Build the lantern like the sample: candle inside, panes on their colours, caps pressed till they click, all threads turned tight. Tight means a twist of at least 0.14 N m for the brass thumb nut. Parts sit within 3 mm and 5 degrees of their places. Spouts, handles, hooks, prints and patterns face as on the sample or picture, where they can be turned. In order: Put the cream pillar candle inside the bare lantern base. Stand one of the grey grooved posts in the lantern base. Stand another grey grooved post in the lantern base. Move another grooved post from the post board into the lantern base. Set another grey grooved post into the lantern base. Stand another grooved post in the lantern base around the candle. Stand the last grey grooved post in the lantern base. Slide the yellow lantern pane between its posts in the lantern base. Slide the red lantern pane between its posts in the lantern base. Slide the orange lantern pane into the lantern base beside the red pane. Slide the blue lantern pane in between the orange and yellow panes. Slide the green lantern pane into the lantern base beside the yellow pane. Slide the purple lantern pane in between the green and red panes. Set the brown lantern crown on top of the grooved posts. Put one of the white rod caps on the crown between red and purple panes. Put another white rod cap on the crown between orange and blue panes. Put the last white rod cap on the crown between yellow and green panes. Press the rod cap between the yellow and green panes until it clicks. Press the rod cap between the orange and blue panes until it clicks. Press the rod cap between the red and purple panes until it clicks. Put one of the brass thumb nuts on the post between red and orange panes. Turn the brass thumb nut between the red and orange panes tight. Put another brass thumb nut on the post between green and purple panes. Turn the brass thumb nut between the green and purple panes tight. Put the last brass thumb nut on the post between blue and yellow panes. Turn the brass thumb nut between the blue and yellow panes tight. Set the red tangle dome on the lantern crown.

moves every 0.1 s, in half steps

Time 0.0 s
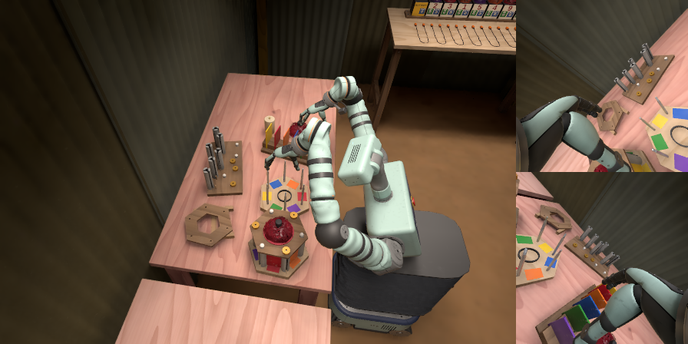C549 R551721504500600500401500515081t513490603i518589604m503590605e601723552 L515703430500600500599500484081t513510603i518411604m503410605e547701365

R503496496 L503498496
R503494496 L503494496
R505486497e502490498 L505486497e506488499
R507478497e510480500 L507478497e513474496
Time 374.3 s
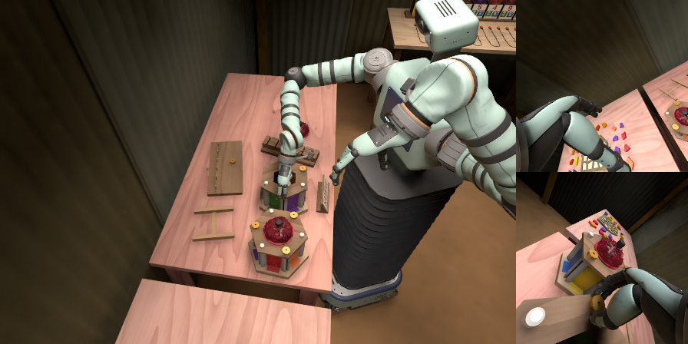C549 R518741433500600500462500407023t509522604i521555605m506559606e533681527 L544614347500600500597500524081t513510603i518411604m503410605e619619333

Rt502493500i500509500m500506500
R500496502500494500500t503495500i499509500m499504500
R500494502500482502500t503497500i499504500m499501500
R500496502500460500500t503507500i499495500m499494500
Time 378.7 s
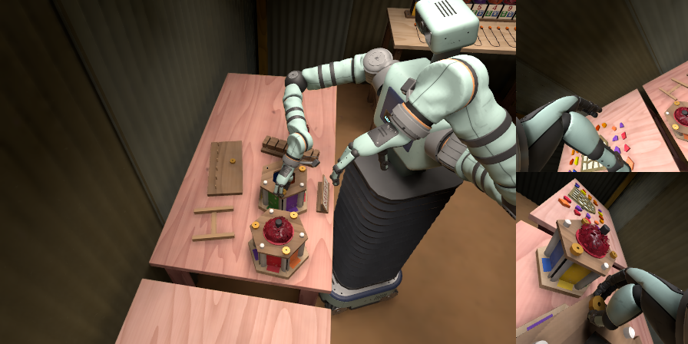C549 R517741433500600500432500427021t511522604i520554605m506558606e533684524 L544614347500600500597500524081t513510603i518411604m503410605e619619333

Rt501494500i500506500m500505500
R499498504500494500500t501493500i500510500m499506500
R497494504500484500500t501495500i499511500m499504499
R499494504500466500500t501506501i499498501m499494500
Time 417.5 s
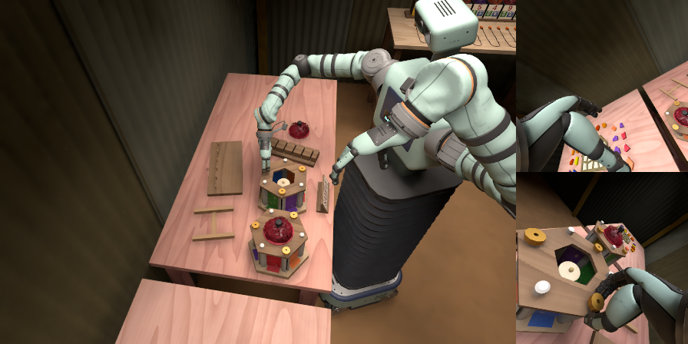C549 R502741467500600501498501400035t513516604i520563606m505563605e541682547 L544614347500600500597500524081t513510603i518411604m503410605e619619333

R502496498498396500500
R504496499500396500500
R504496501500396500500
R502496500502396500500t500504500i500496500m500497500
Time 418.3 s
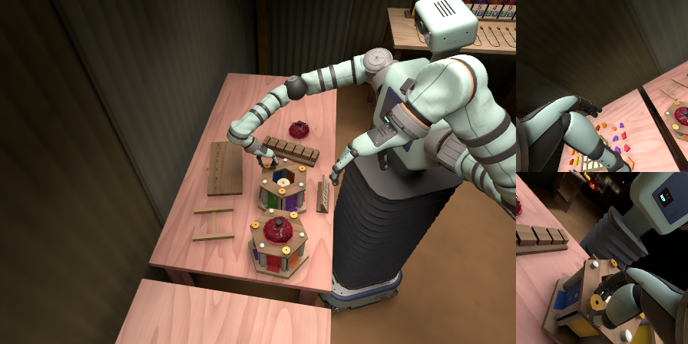C549 R502741466500600499600499490024t513521605i520557606m505559605e531682512 L544614346500600500597500524081t513510603i518411604m503410605e619619333

R503498505502496500500t499499500m500496500
R501498504502542500500i499499499m500496500
R501498504502578502500m500496500
R501498504500600502500t500503499i499496499m501500500e511508590
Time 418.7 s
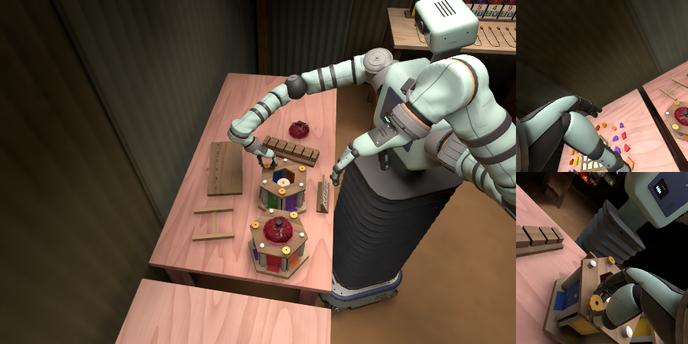C549 R502741466500600500595500467023t512520605i520555605m505555605e532683518 L544614347500600500597500524081t513510603i518411604m503410605e619619333

R501498504500608500500t501507499i500494499m500499499
R499498504500610500500t501511498i499492499m500497499
R499498504498610500500t501512497i499492498m499494497
R501498504498610502500t501510498
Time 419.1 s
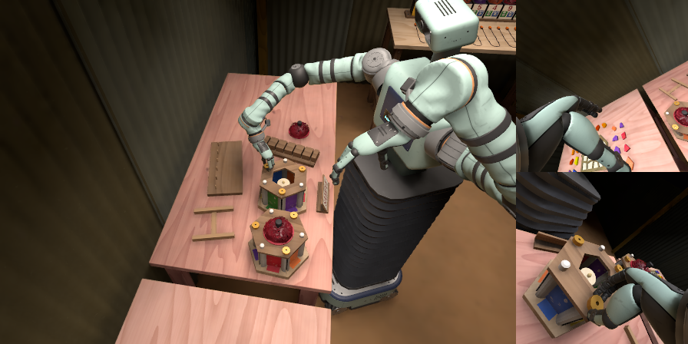C549 R502741466500600501541501409019t512523604i521554606m505555605e538684539 L544614347500600500597500524081t513510603i518411604m503410605e619619333

R499500504500612502500m500494498
R499498504500610500500
R501498504498604500500
R504500503498600502500e517520517
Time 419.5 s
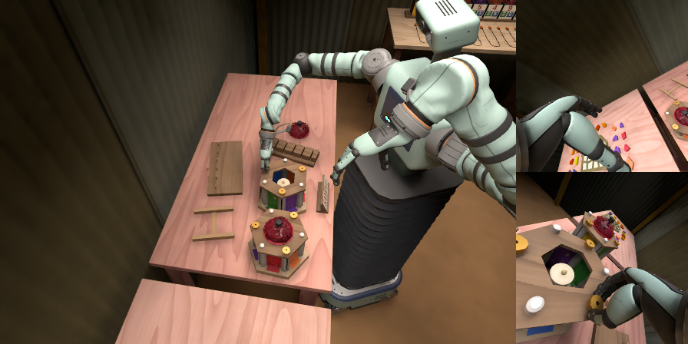C549 R502741466501600501462502408019t512523604i521554606m506555605e542679550 L545614347500600500597500524081t513510603i518411604m503410605e619619333

R504500503500604502500
R502498502500610502500
R502498502500612502500
R502498502499612504500
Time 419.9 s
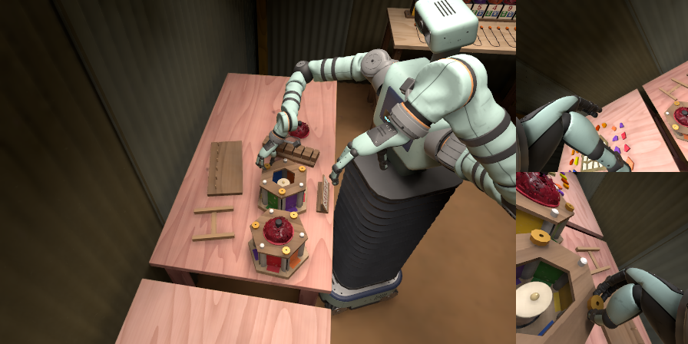C549 R502741466501600501411502454019t512523604i521554606m506555605e543689547 L544614347500600500597500524081t513510603i518411604m503410605e619619333

R502498502502610502500t503510498i498492498
R502498502502608502500t502508498i498494498m499495498
R502498502502594502500t500503499i499498499m500498499
R502496502502574502500t499500500i500501500m500501500
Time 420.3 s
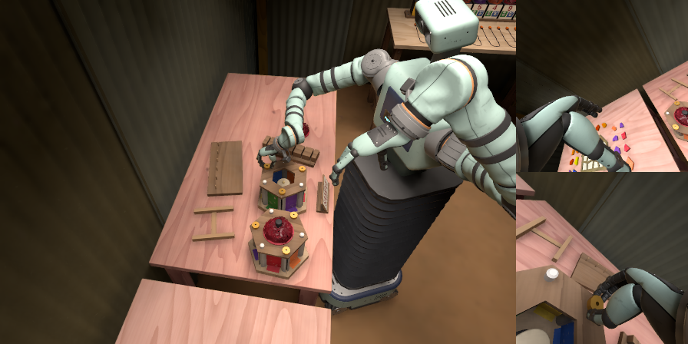C549 R502741466501600499408501539020t513522605i520554606m505555605e541698530 L544614347500600500597500524081t513510603i518411604m503410605e619619333

R502496502502542502500t499499500m500502500
R502496502502514502500t500499500i501502500m500502500
Rt500498500i500503500m500503500
Rt501495500i500507500m500505500
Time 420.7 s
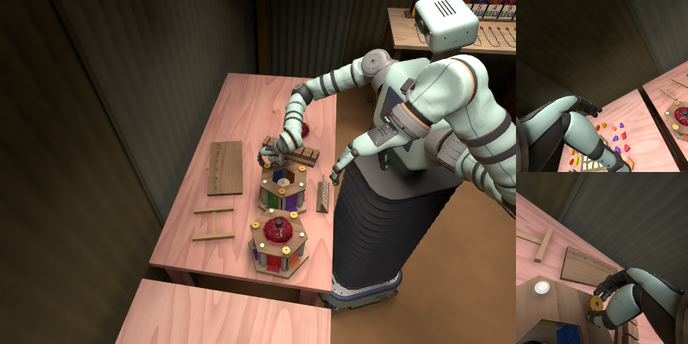C549 R502741466500600500417500556024t512520605i521556606m505557605e540699526 L544614347500600500597500524081t513510603i518411604m503410605e619619333

R502498502t501494500i500508500m500506500
R502498500500496500500t501496500i500506500m500504500
R502498500500486500500
R504500503500466500500i499500500
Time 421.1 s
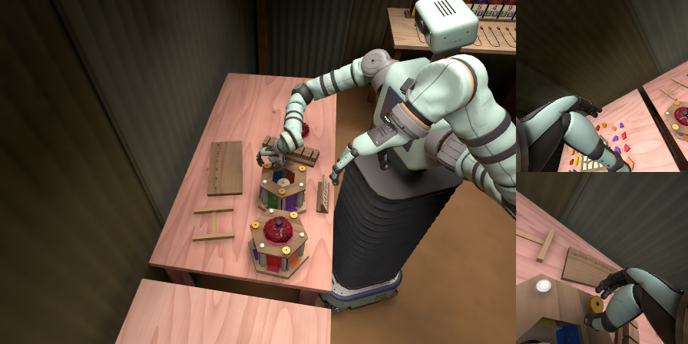C549 R502741466500600500414500552035t513515605i521564606m506563605e541700526 L544614347500600500597500524081t513510603i518411604m503410605e619619333

R503498505500438500500e504482554
R501498504498416500500
R501496504498404500500
R502496502500398500500
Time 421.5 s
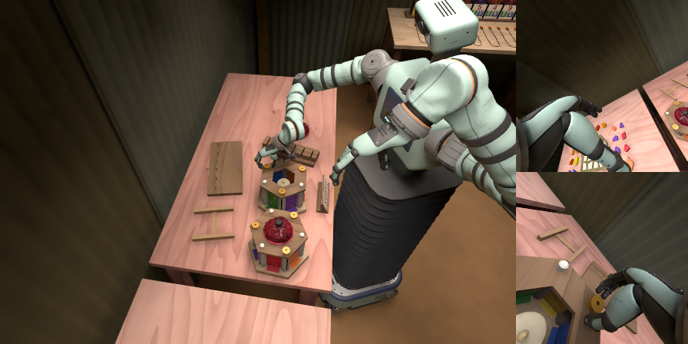C549 R502741466500600500400500506035t513515605i520563606m506563605e543695540 L544614347500600500597500524081t513510603i518411604m503410605e619619333

R502496502498396500500
R502496500498396498500
R502496500498396500500
R500496502498396500500
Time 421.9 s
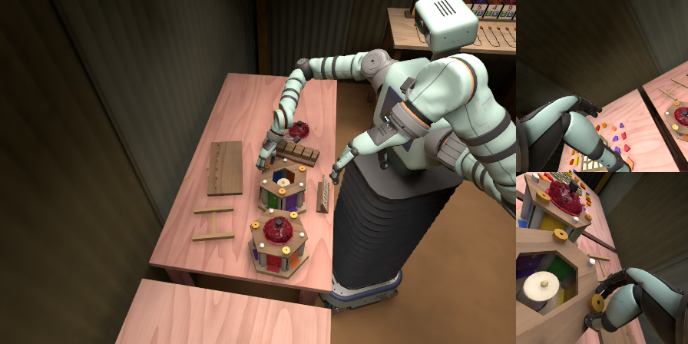C549 R502741466500600502425501434035t513515605i520563606m506563605e544685551 L544614347500600500597500524081t513510603i518411604m503410605e619619333

R498496502498398500500
R498494502498398500500
R500494500498396498500
R502494498498396498500
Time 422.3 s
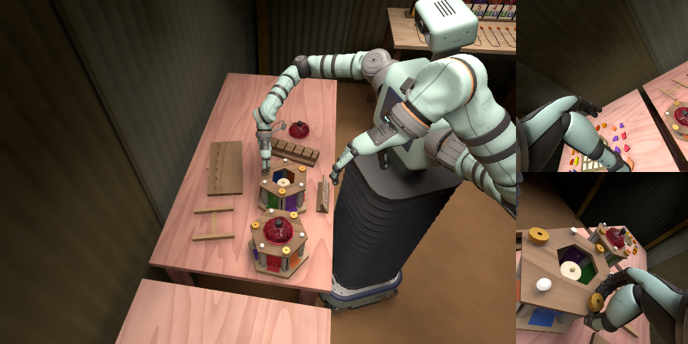C549 R502741467500600502503502400035t513515605i520563606m506563605e541682547 L544614347500600500597500524081t513510603i518411604m503410605e619619333

R502494498498396500500
R502496498498396500500
R502498498500396500500
R504498501502396500500t500505500i500494500m500496500
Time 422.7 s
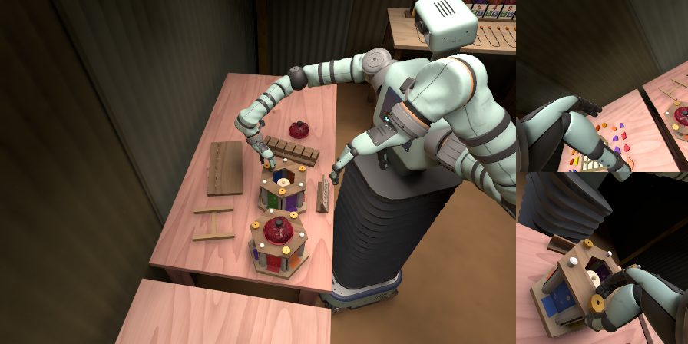C549 R502741466500600499572499431035t513515605i520563606m506563605e534684529 L544614347500600500597500524081t513510603i518411604m503410605e619619333

R504496501502396500500t500506500m500495500
R502496500502404500500i500494500
R502496502502426502500t500505500i500493500m500495500
R501496504502458502500t500505500i500494500m500495500
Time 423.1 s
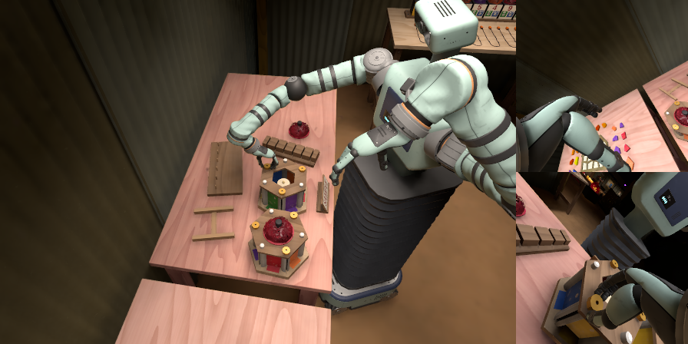C549 R502741466501600499600499492024t513521605i520556606m506558605e531682512 L544614346500600500597500524081t513510603i518411604m503410605e619619333

R501496504504504503500t500505500i500498499m500495500
R501498504502550500500t500499500m500495500
R501498504500584500500t500503499i500495499m500499500e505504568
R501498504500602500500t501508498i499493499m500498499
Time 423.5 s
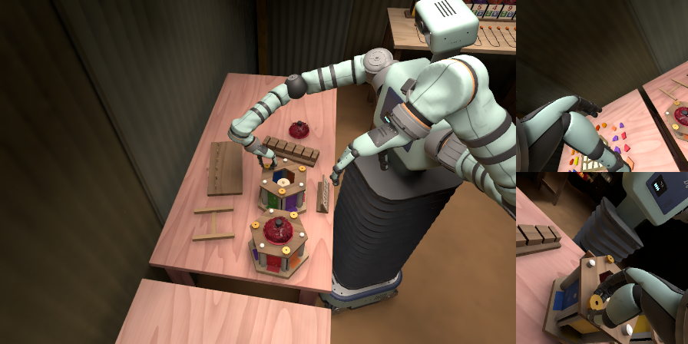C549 R502741466500600500593500464021t512521605i520555605m506554606e532683519 L544614347500600500597500524081t513510603i518411604m503410605e619619333

R501498504500608500500t502512497i499492499m500497498
R501498504500610500500t503513497i499492498m499495498
R501498504500612500500
R501498504498612502500i498492498
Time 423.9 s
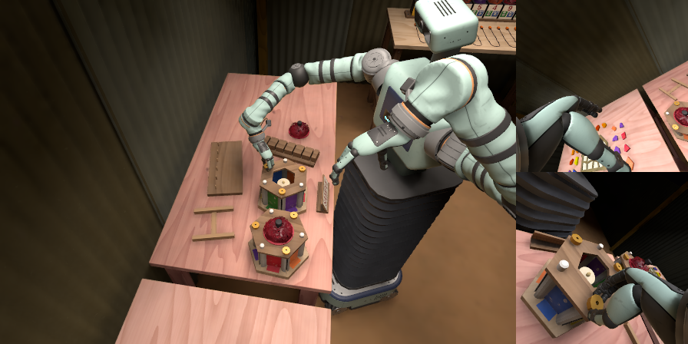C549 R502741466500600501537501407019t511523604i521554606m505554605e538684539 L544614347500600500597500524081t513510603i518411604m503410605e619619333

R501498504500612502500m500495498
R503498505500608500500
R504500503498604500500
R504500501498602502500t503511497i499490497e517524516
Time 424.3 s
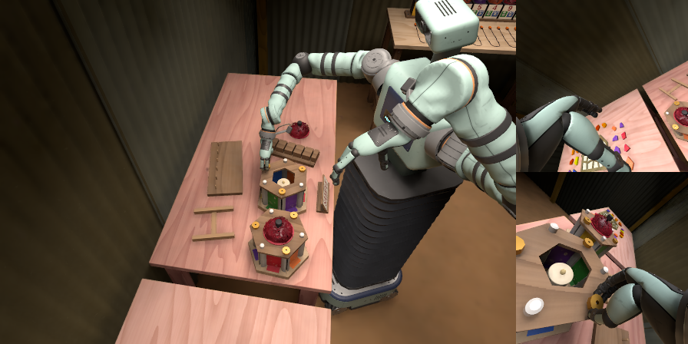C549 R502741466501600502458502409018t512524605i520555606m505554605e542679551 L544614347500600500597500524081t513510603i518411604m503410605e619619333

R504498501498604502500
R504498501498610502500
R504498501500612502500
R502498500502612502500
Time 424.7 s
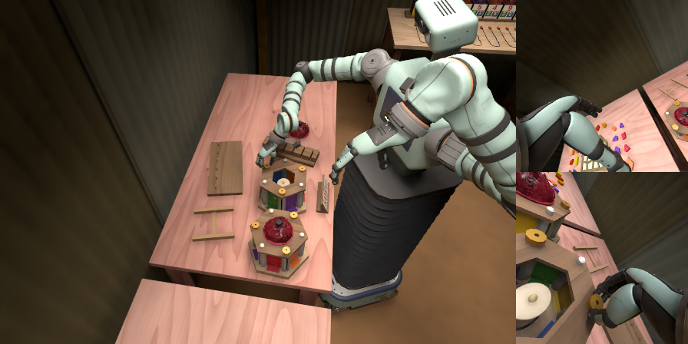C549 R502741466501600500406501467018t512523605i521554606m505554605e543689546 L544614347500600500597500524081t513510603i518411604m503410605e619619333

R502498500502610502500
R502496500502606502500t503508498i498494498m500497499
R502496500502590502500t501503500i500498500m500499500
R502496500502568502500t499500500i500501500m500501500
